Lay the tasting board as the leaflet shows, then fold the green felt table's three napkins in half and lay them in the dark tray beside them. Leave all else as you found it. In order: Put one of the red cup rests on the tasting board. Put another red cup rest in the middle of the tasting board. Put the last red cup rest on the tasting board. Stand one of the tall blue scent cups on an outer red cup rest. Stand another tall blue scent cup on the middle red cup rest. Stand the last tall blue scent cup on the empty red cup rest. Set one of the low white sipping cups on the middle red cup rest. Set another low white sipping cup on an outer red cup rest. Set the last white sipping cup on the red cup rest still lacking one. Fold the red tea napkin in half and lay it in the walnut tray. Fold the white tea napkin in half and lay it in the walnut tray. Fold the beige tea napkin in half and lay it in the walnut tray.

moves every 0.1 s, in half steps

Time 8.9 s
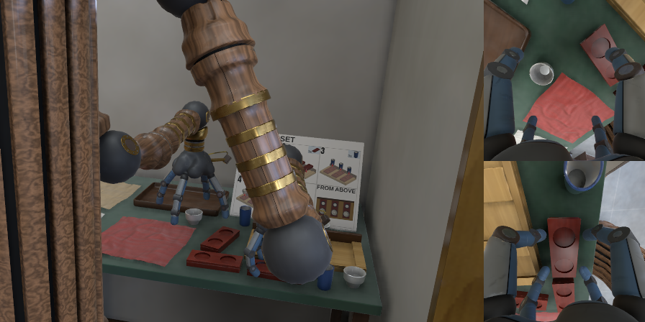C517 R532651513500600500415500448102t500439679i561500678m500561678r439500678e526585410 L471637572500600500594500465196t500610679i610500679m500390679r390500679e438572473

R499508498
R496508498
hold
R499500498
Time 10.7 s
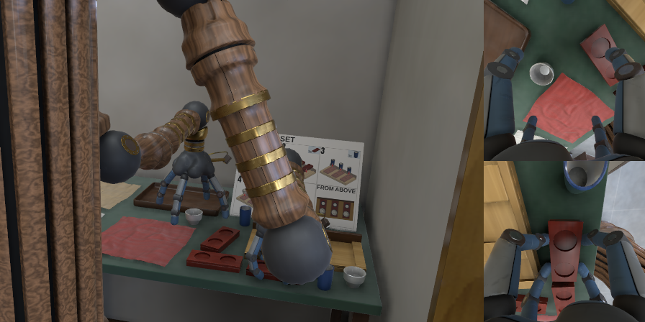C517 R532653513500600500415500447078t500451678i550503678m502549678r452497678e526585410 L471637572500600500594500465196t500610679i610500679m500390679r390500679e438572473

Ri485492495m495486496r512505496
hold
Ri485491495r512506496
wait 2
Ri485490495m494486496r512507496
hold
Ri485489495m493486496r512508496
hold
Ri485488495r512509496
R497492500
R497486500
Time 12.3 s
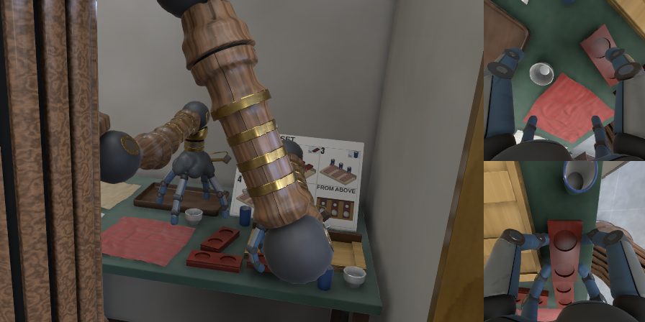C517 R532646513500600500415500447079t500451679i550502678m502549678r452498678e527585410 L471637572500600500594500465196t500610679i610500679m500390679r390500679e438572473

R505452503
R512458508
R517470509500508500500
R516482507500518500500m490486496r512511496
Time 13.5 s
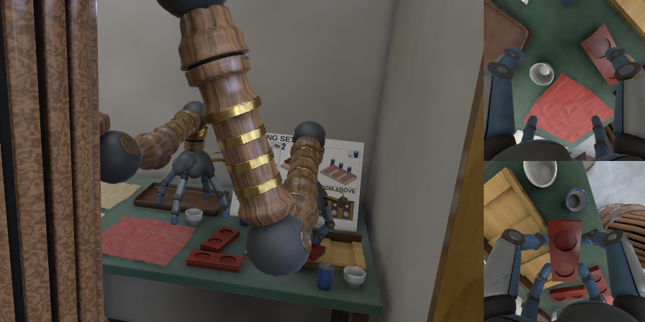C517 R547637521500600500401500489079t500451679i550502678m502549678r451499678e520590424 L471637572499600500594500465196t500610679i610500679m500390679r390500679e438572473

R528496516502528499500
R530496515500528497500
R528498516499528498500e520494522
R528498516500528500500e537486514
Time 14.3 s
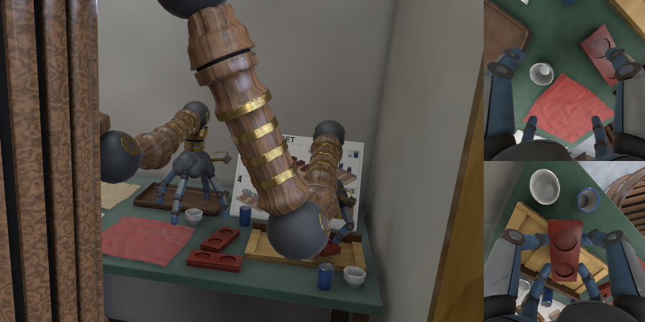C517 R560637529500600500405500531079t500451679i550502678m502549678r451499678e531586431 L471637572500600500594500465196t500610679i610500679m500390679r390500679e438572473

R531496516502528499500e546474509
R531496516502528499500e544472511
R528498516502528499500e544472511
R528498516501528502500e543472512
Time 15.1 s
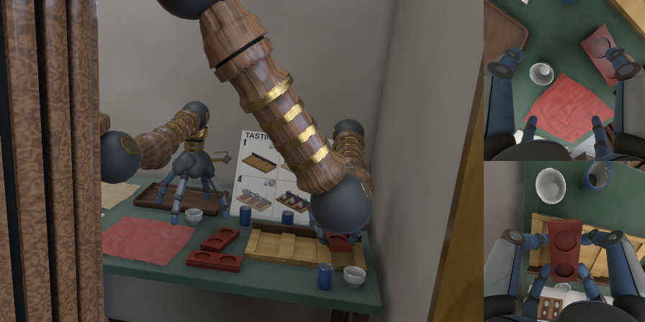C517 R575637537500600500427500568079t500451679i550502678m502549678r451499678e549574436 L471637572500600500594500465196t500610679i610500679m500390679r390500679e438572473

R526496513500526500500e537468514
R523496512502522499500e534468511
R516496510502516499500e523478510
R511496504500512500500e510490510
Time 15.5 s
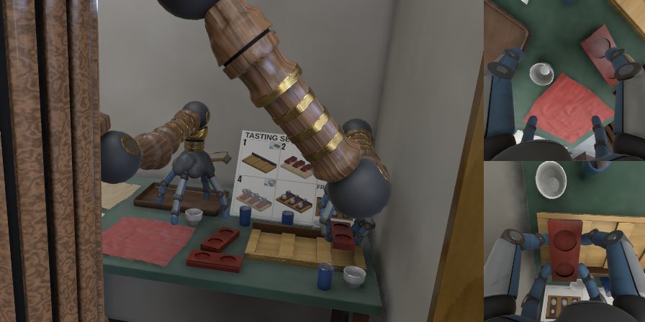C517 R580636540500600500439500579079t500451679i550502678m502549678r451499678e556568438 L471637572500600500594500465196t500610679i610500679m500390679r390500679e438572473

R504498502e503496507
R500498500502502499500
hold
R497496500
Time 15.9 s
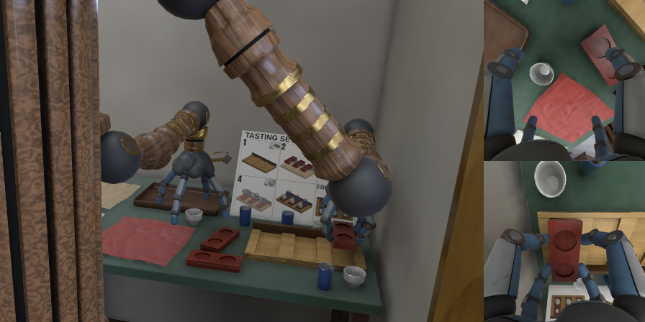C517 R581637540500600500441500581079t500451679i550502678m502549678r451499678e556568438 L471637572500600500594500465196t500610679i610500679m500390679r390500679e438572473

hold
R499498498
R499502498
R498504501
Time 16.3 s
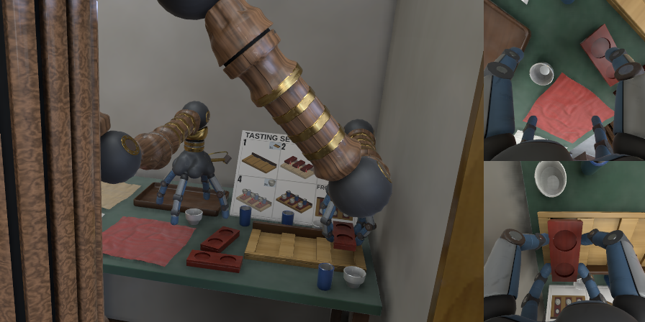C517 R581637540500600500441500581079t500451679i550502678m502549678r451499678e556568438 L471637572500600500594500465196t500610679i610500679m500390679r390500679e438572473

R498506501
R498506501e515486506
R497508503500498500500e527474504
R500508500e531468503
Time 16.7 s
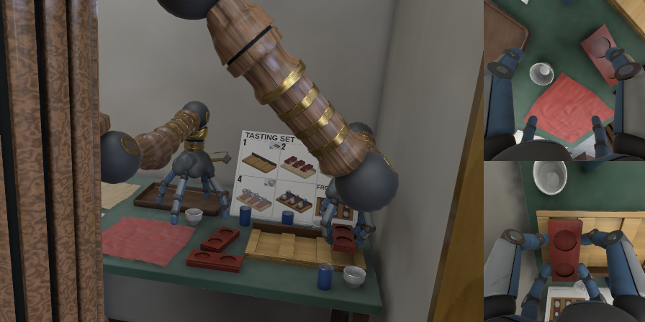C517 R581640541500600500441500580079t500451679i550502678m502549678r451499678e558565439 L471637572500600500594500465196t500610679i610500679m500390679r390500679e438572473

R500506500e527472504
Re521476504
R497498500
hold
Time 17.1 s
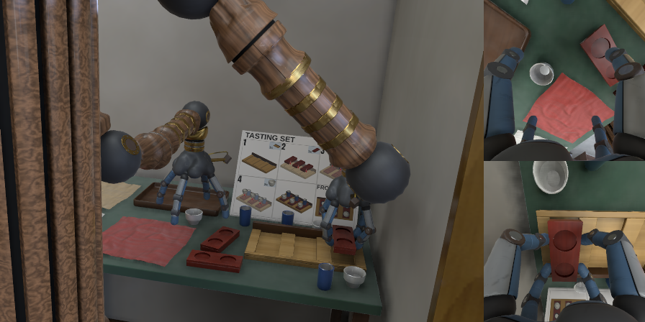C517 R581641541500600500441500580079t500451679i550502678m502549678r451499678e562560439 L471637572500600500594500465196t500610679i610500679m500390679r390500679e438572473

hold
hold
R498496501
R500496503503500500500
hold
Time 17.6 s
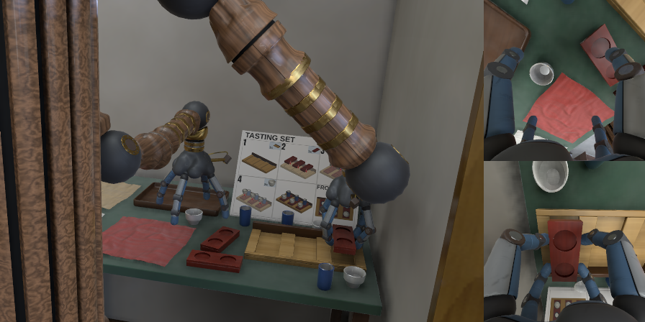C517 R582640542500600501441499580079t500451679i550502678m502549678r451499678e562561439 L471637572500600500594500465196t500610679i610500679m500390679r390500679e438572473

R500498500
R498498501
hold
hold
hold
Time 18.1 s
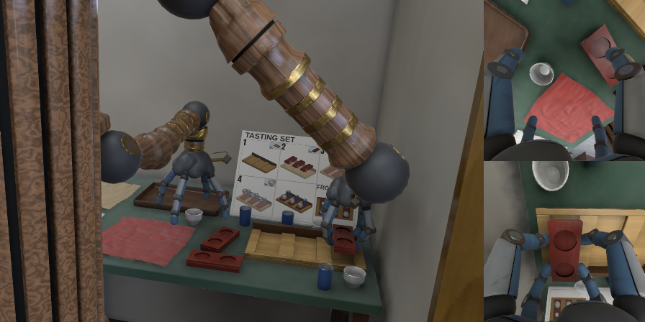C517 R582641542500600501441499580079t500451679i550502678m502549678r451499678e562561439 L471637572500600500594500465196t500610679i610500679m500390679r390500679e438572473

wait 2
R499498498
R497500500e505498503 Le503504503
R497502500e505502503
R499502498e503504503
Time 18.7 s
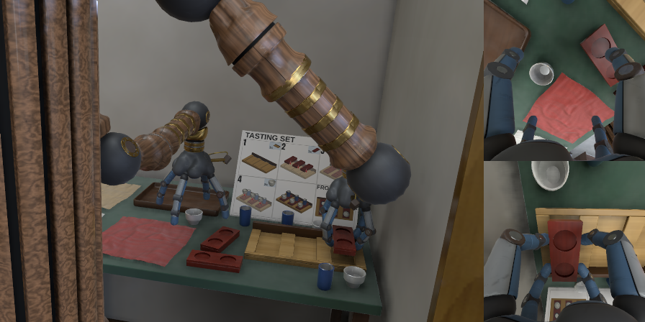C517 R582641542500600502441499580079t500451679i550502678m502549678r451499678e563561439 L471637572500600500594500465196t500610679i610500679m500390679r390500679e438573473

R499502498e503504503
R496504498e501506504
R496506498e501508504
R499506498e501508504
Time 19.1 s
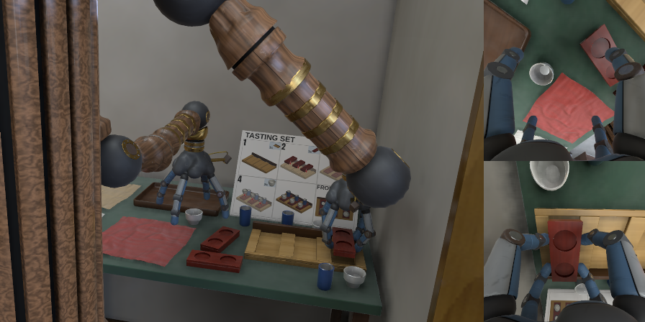C517 R582643542500600501441499580079t500451679i550502678m502549678r451499678e563563439 L471637572500600500594500465196t500610679i610500679m500390679r390500679e439574473

R499506498e501508504
R497506500e501508504
R497508500e501510504
R497508500e501510504
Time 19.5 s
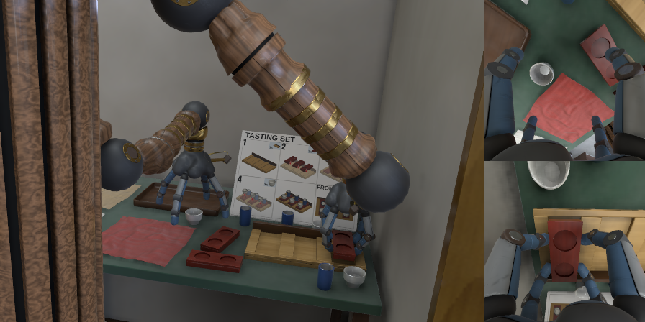C517 R582645542500600502441499580079t500451679i550502678m502549678r451499678e563565439 L471637572500600500594500465196t500610679i610500679m500390679r390500679e439576473

R497506497e500508503
R497504497e500508503
R497506500e501508504
R497506500
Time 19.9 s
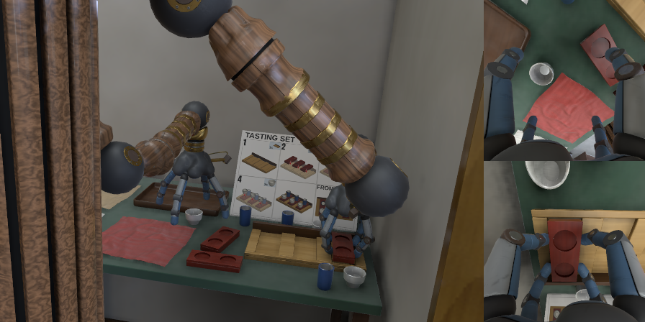C517 R582647542500600502441499580079t500451679i550502678m502549678r451499678e563567439 L471637572500600500594500465196t500610679i610500679m500390679r390500679e440577473

R497504500
R499502498e500506503 Le505502503
R496502498
R497502497
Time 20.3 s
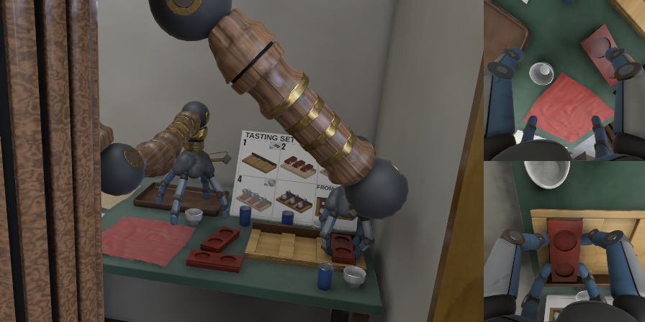C517 R582648542500600501441499580079t500451678i550502678m502549678r451499678e563568439 L471637572500600500594500465196t500610679i610500679m500390679r390500679e440578473

R499498498
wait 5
R497500497
R499502496
R497504497
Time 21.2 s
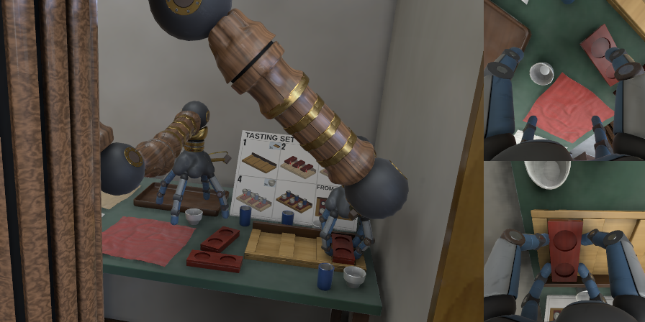C517 R582648542500600501441499580079t500451678i550503678m502550678r451499678e563568439 L471637572500600500594500465196t500610679i610500679m500390679r390500679e440578473

R497504497
hold
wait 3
R497502497t501506498i493496498m496493498r506504498e493508503
R497500497t500499500i499500500m500499500r501500500e491508502
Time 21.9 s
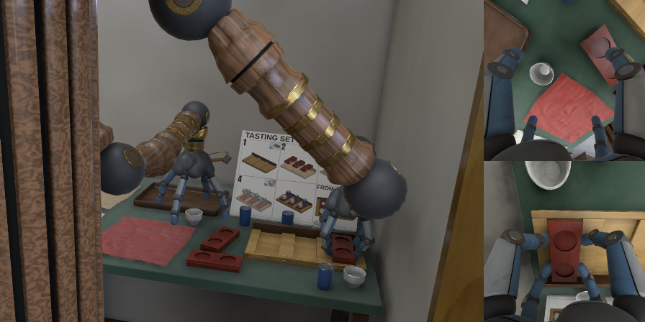C517 R582648542500600501441499580079t500451678i550504678m502550678r451498678e563568439 L471637572500600500594500465196t500610679i610500679m500390679r390500679e440578473

Ri501500500m500501500r499500500e496506501
R497500500t500498500i502499500m500501500r498501500
Rt500498500i502498500m499502500r498501500
Rt500497500i503498500m499503500r497501500
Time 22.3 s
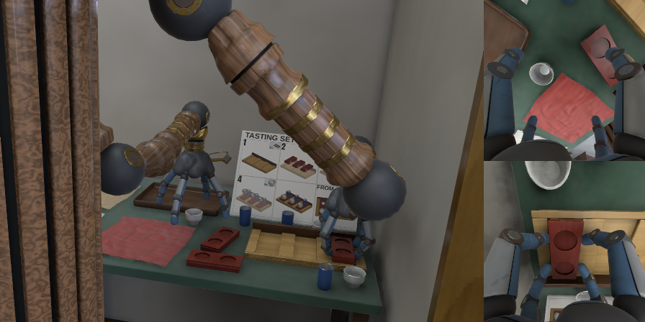C517 R582648542500600501441499581083t500449678i552504678m503552678r449498678e562569439 L471637572500600500594500465196t500610679i610500679m500390679r390500679e440578473

Rt500490500i509497500m498509500r492501500
Rt500489501i510496501r492502501
Rt500489501i510496501m499505501
Rt500493501i508497501
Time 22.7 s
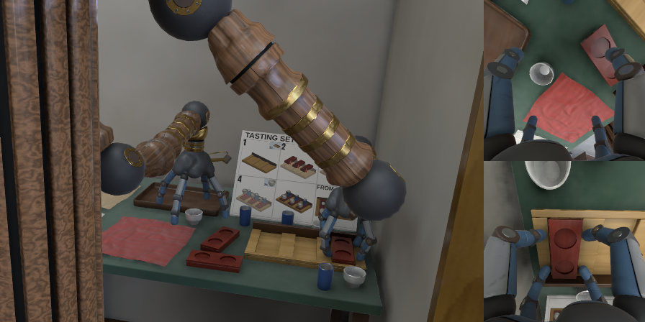C517 R582648542500600501441499581102t500438679i561500678m501560679r441500679e562569439 L471637572500600500594500465196t500610679i610500679m500390679r390500679e440578473

Ri506498501m499500500
Rt500501500i499500501m499497500r502500500
Rt500507499i490501499m499491498r509500498 L497500500
R496496498t500513498i483501497m500484497r516500497
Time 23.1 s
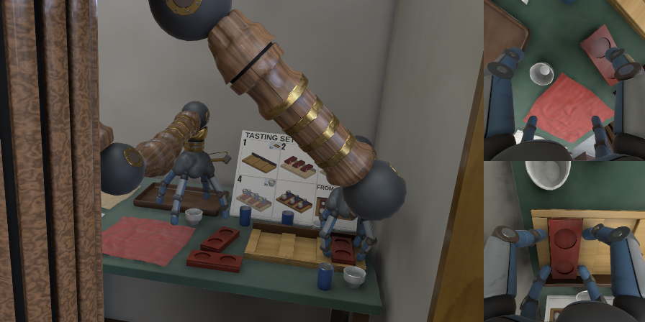C517 R582648542500600501441499581094t500441678i558499678m500555678r446500678e562569439 L471637572500600500594500465196t500610679i610500679m500390679r390500679e440578473

R497486500t500513497i480501496m500484496r516500496e500486503 Le498488504
R499474498t500497501i505500501m500508501r492500501e498474504 L497500497e495478504
R496498498t500492502i512499503m499514503r486502502e499498506 L496498498e503496503
Rm499515503e501516504 Le507512505
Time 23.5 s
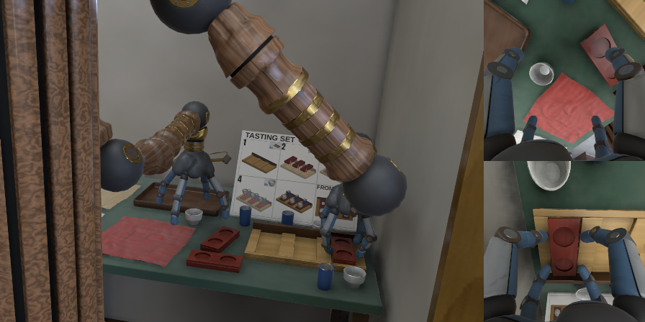C517 R582647542500600501441499580098t500441679i558500679m500559679r442500679e562567439 L471638572500600500594500465196t500610679i610500679m500390679r390500679e440576473

Ri505500501m499505501r495501501
Rm500499500
Ri499500500r502500500
hold
R497492500e501492507 L497492500e504492505
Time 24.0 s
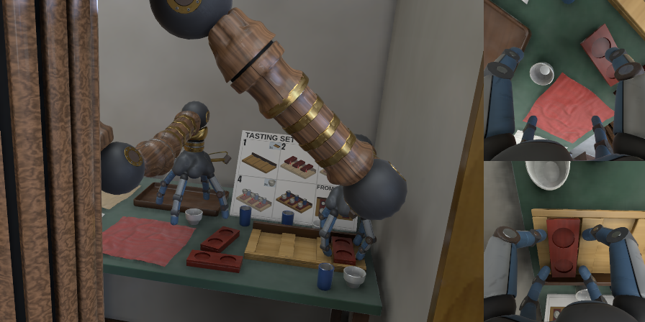C517 R582647542500600501441499580100t500440679i560500679m500560679r440500679e562568438 L471637572500600500594500465196t500610679i610500679m500390679r390500679e440577473

R499478498e501478507 L499480498e504478505
R499462498e502464506 L499464498e503462503
R499450498e502456506 L497452497e504454505
R496446498e502454506 L496446498e504454505
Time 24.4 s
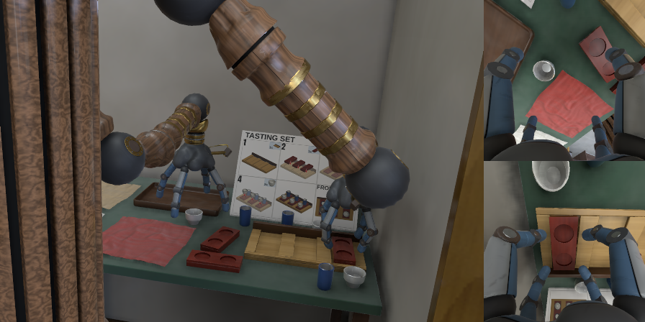C517 R582640542500600501441499580100t500440679i560500679m500560679r440500679e562562438 L471630572500600500594500465196t500610679i610500679m500390679r390500679e440571473

R496448498e502454506 L497448500e505454506
R497454500e502456506 L497456500e504454505
R499458498e501456507 L499460498e504456505
R499464498e499460506 L499466498e501458504
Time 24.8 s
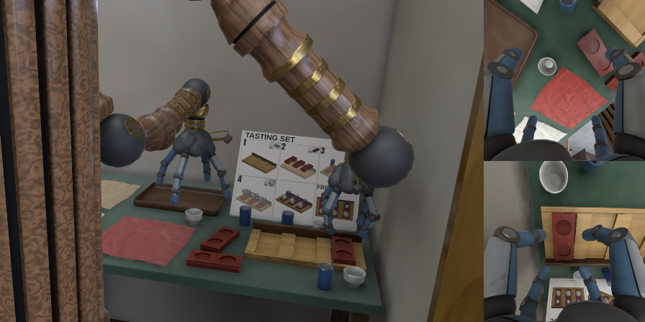C517 R582630542500600501441499580100t500440679i560500679m500560679r440500679e563552438 L471620572500600500594500465196t500610679i610500679m500390679r390500679e440561473

R497476497e498468507 L497476500e499466506
R496490498 L496490498
hold
hold
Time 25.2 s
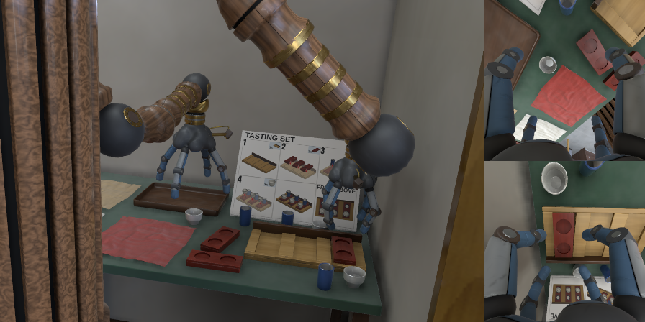C517 R582627542500600501441499580100t500440679i560500679m500560679r440500679e562548438 L471617572500600500594500465196t500610679i610500679m500390679r390500679e440558473

hold
hold
L489498499500504500500t500495500i495500500m500505500r505500500
L478496498500510500500t500489500i489500500m500511500r511500500
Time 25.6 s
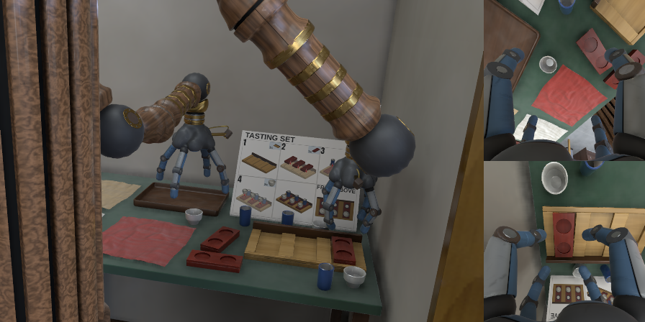C517 R582627542500600501441499580100t500440679i560500679m500560679r440500679e562548438 L470617572499600500593501463194t500606679i606500679m500394679r394500679e439558473

L465494498500514500500t500489500i488500500m500512500r512500500
L453494496500520500500t500491500i489500500m500511500r511500500
L442494495500524500500t500494500i489500500m500511500r511500500
L433492497500528500500t500495500i489500500m500511500r511500500
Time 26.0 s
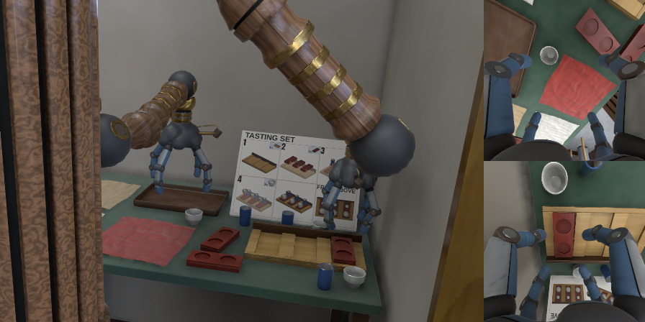C517 R582627542500600501441499580100t500440679i560500679m500560679r440500679e562548438 L460616571499600501586501448166t500594679i591500679m500409679r409500679e433563472

L431492497499530498500t500495500i489500500m500511500r511500500
L431492497499530498500t500493500i489500500m500511500r511500500
L431492497498530501500t500492500i489500500m500511500r511500500e467520503
L432492495498530501500t500491500i489500500m500511500r511500500e489506496
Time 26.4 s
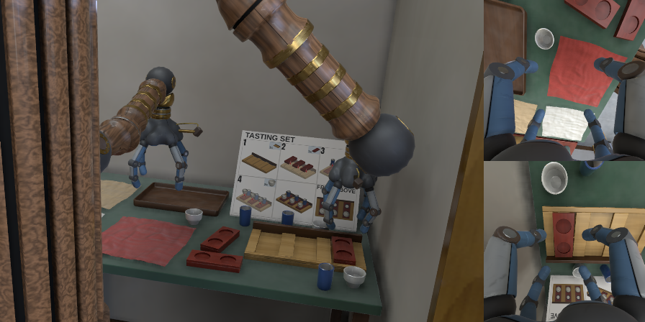C517 R582627542500600501441499580100t500440679i560500679m500560679r440500679e562548438 L445614571500600501571500430144t500585679i578500679m500422679r422500679e423570472

L432492495498528501500t500491500i488500500m500512500r512500500e507496489
L432492495500528500500t500491500i488500500m500512500r512500500e514492489
L432492495500530500500t500491500i488500500m500512500r512500500e517490492
L432494495498530501500t500491500i488500500m500512500r512500500e517488496
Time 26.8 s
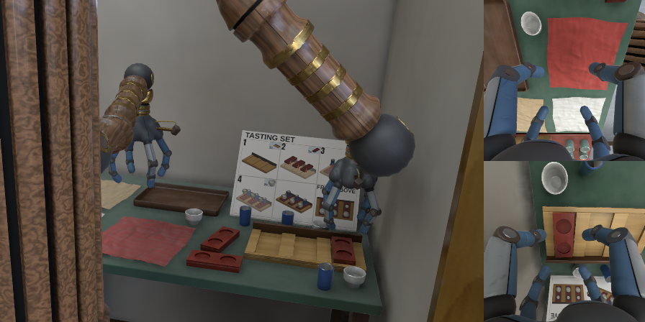C517 R582627542500600501441499580100t500440679i560500679m500560679r440500679e562548438 L431613570501600501553500415118t500574679i564500679m500436679r436500679e424569469

L432494495500528503500t500490500i488500500m500512500r512500500e520486499
L431492497500528503500t500488500i488500500m500512500r512500500e521486501
L429492495498530501500t500488500i494500500m500506500r506500500e522486505
L431492494498530501500t500488500i495500500m500505500r505500500e523486510
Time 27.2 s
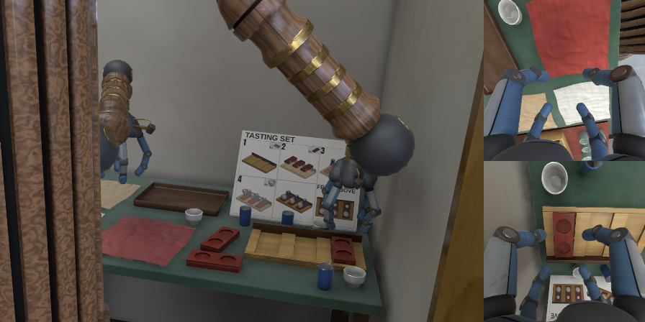C517 R582627542500600501441499580100t500440679i560500679m500560679r440500679e562548438 L416611569501600500533500406092t500559679i552500679m500448679r448500679e428566469

L432492495500530500500t500496500i498500500m500502500r502500500e523486512
L433492497501530502500t500493498i487500497m500513497r513500497e524484517
L431492497500530503500t500497500i499500500m500501500r501500500e522484521
L431492497500530503500t500496499i497500499m500503499r503500499e520486525
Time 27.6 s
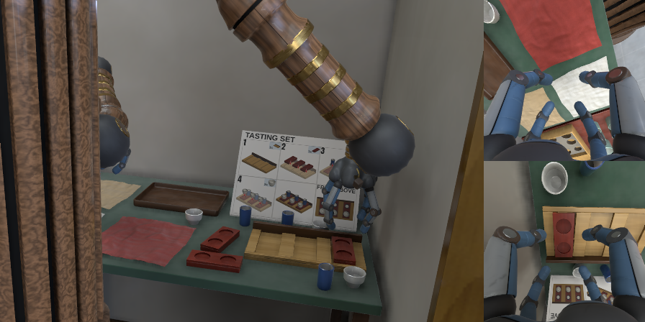C517 R582627542500600501441499580100t500440679i560500679m500560679r440500679e562548438 L401610569500600500510500401079t500552679i546500678m500454678r454500678e433563472

L431492497500530500500t500497501i505500501m500495501r495500501e520486528
L432492495500528500500e519486531
L441494496500524503500e517488530
L449494497500522503500e511492527
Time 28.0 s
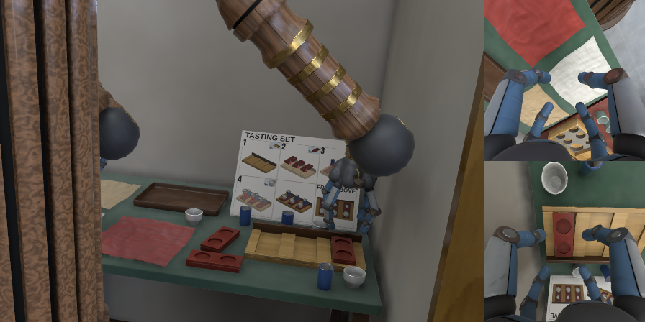C517 R582627542500600501441499580100t500440679i560500679m500560679r440500679e562548438 L388608568500600500490500400079t500550679i549500679m500451679r451500679e436561478

L463496496500516500500e508492522
L473496496500510500500e505494516
L485498497500506500500e503496507
hold
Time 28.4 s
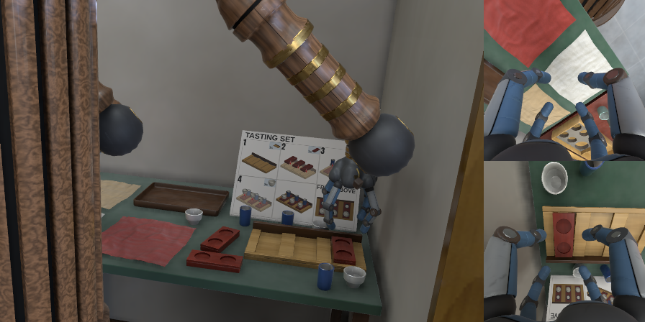C517 R582627542500600501441499580100t500440679i560500679m500560679r440500679e562548438 L384608568501600500483500402079t500550679i549500679m500451679r451500679e437559482

L497500500
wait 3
L496498498
hold
L496500498
L496500498
hold
hold
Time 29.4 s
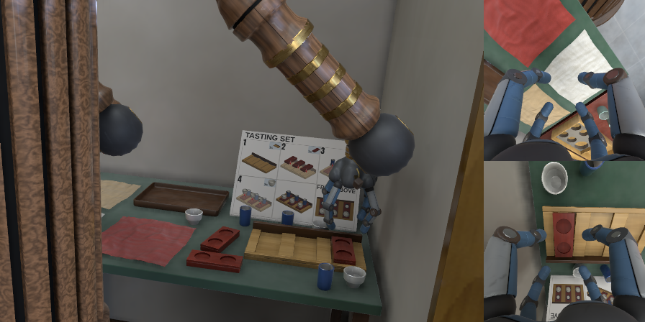C517 R582627542500600501441499580100t500440679i560500679m500560679r440500679e562548438 L383608568500600500483500401079t500550679i549500679m500451679r451500679e437559482

R488498497t500498500i502500500m500502500r498500500
R475498494
R460498491
R449500487
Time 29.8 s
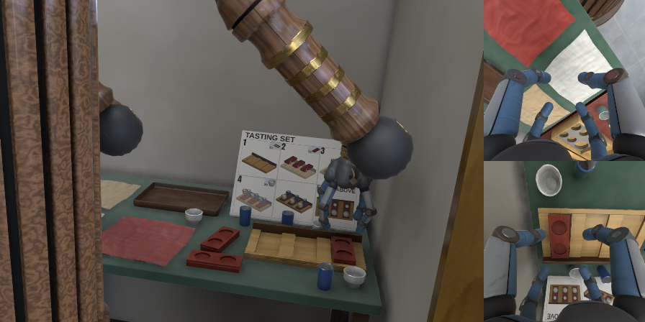C517 R577627541500600502441499580103t500438679i561500679m500561679r439500679e561550437 L383608568500600500483500401079t500550679i549500679m500451679r451500679e437559482

R435500486
R426500485498500501500
R423502484
R423502484
